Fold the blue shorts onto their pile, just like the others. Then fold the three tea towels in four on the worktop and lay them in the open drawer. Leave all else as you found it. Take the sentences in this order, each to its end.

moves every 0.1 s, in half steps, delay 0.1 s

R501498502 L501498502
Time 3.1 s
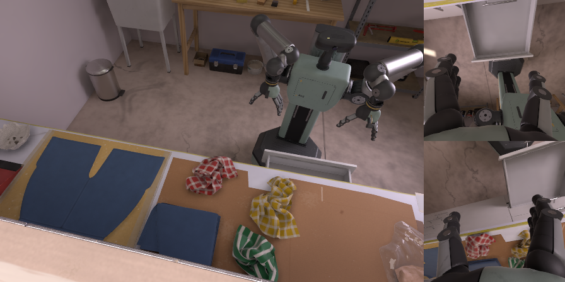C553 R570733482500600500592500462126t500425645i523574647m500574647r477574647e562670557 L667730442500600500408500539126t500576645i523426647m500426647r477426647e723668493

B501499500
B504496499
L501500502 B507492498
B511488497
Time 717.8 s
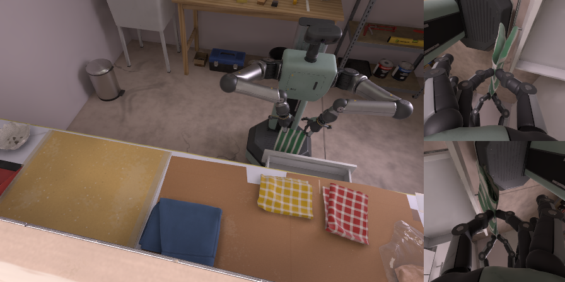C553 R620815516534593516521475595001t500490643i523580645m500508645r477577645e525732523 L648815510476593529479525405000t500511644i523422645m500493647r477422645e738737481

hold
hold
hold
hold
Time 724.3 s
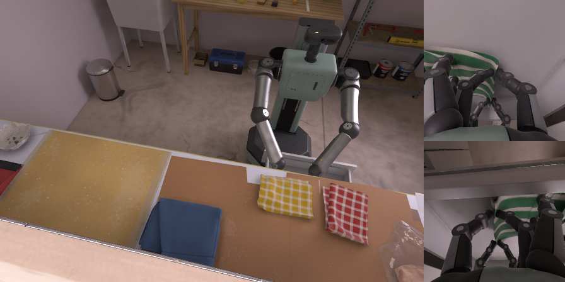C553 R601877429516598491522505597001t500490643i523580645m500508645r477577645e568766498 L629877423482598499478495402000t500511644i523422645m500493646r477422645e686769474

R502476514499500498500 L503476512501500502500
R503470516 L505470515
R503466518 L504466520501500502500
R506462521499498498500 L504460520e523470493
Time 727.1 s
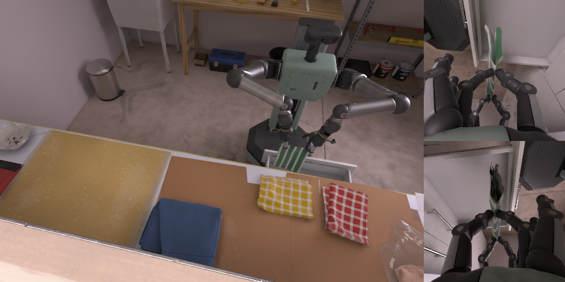C553 R611803476525597499522496598001t500490643i523580645m500508645r477577645e533720521 L639803470477597509479504402000t500511644i523422645m500493646r477422645e728726479

R511478551507500496500 L511478551509500502500
R512488555509500495500 L512488555511500501500
R514494561511500495500e487500512 L514494561515500500500
R515498564513500494500 L514496563515500500500
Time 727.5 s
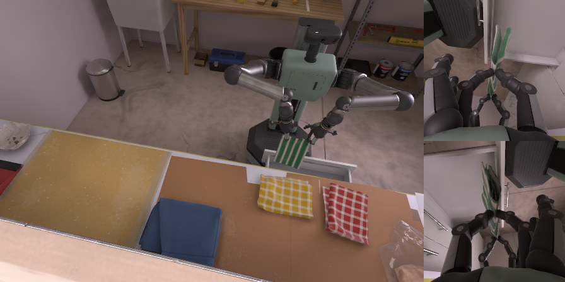C553 R614798489529596505522489597001t500490643i523580645m500508645r477577645e529719525 L642798483476596517479511403000t500511644i523422645m500493647r477422645e734724482

R515498566513500494500 L513498565515500500500
R513498565515500494500 L513498565515500500500
R512500561513500494500 L514500563515500500500
R513510559507500496500 L513512559
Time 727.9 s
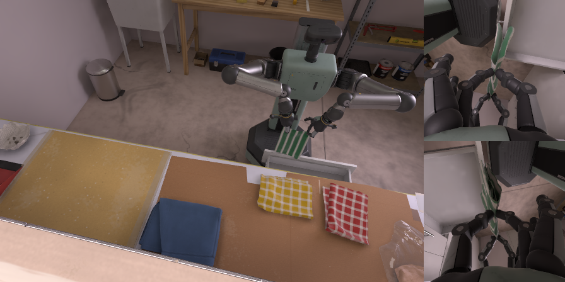C553 R617798502532594513521479595000t500490643i523580645m500508645r477577645e527721527 L645798495476594525479521404000t500511644i523422645m500493647r477422645e737726483

R514522556 L512524555e511512501
R510532543 L509532543
R506536527 L507536529
R502536514 L504536513
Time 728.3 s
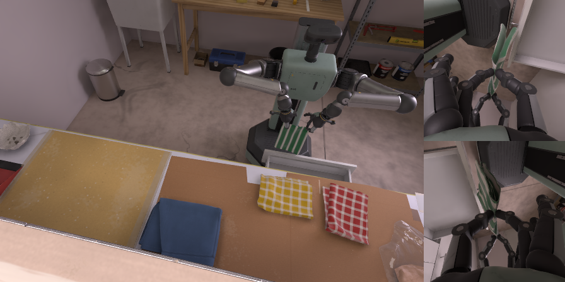C553 R619802513534593516521476595000t500490643i523580645m500508645r477577645e525725527 L647803507476593529479524405000t500511644i523422645m500493647r477422645e739729483

R500532506 L501532504
R501530504e504514491 L501530502
R501526502e504510493 L501526502
R500520500 L501520502
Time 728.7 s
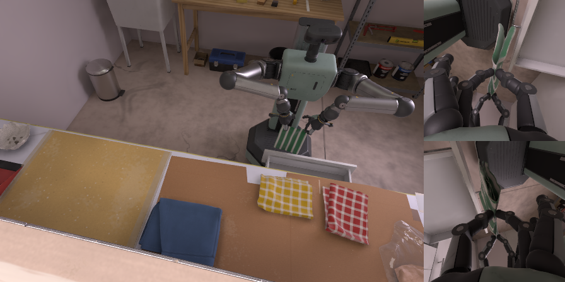C553 R620810515534593516521476595000t500490643i523580645m500508645r477577645e525729525 L648810509476593529479524405000t500511644i523422645m500493647r477422645e739734481

R501516502 L501516502
R501510502 L501510502
hold
hold
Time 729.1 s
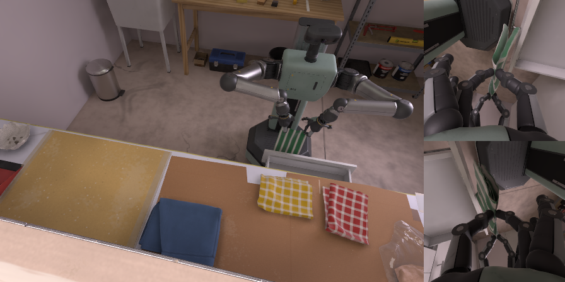C553 R620814515534593516521476595000t500490643i523580645m500508645r477577645e525731524 L648814509476593529479524405000t500511644i523422645m500493647r477422645e738736481

hold
hold
hold
hold
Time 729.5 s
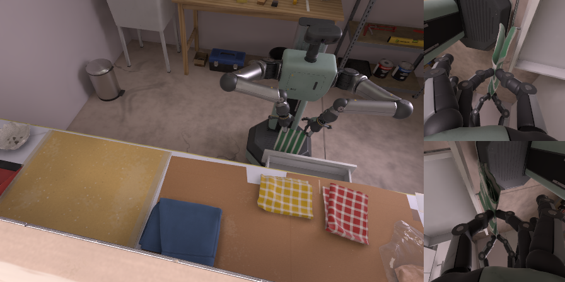C553 R620814515534593516521476595000t500490643i523580645m500508645r477577645e525731524 L648814509476593529479524405000t500511644i523422645m500493647r477422645e738736481

hold
hold
hold
hold
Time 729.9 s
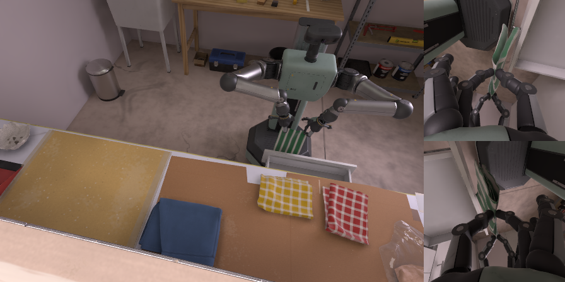C553 R620814515534593516521476595000t500490643i523580645m500508645r477577645e525731524 L648814509476593529479524405000t500511644i523422645m500493647r477422645e738736481

hold
hold
hold
hold
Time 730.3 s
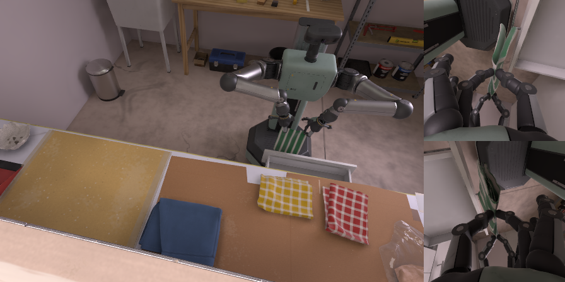C553 R620814515534593516521476595000t500490643i523580645m500508645r477577645e525731524 L648814509476593529479524405000t500511644i523422645m500493647r477422645e738736481

hold
hold
hold
hold
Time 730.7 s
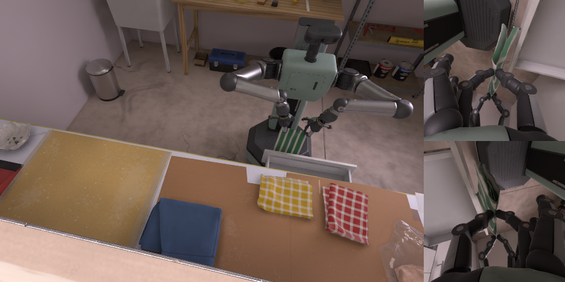C553 R620814515534593516521476595000t500490643i523580645m500508645r477577645e525731524 L648814509476593529479524405000t500511644i523422645m500493647r477422645e738736481

hold
hold
hold
hold
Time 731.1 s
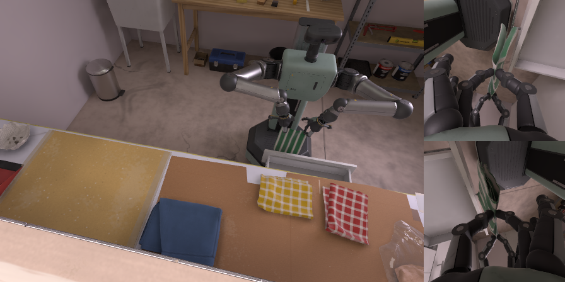C553 R620814515534593516521476595000t500490643i523580645m500508645r477577645e525731524 L648814509476593529479524405000t500511644i523422645m500493647r477422645e738736481

hold
hold
hold
hold
